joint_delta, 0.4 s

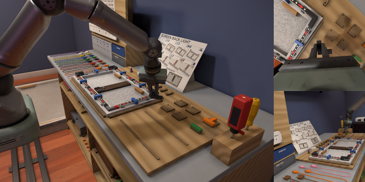R joints 38 39 18 87 4 48 -69, 610 -213 113, 22 18 -96, 66 -75 1, 15. Torso joints 453. Camera 133 -839 502, 47 76 -44, 85 -53 0

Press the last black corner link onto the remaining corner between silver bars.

R599409601699492485241485
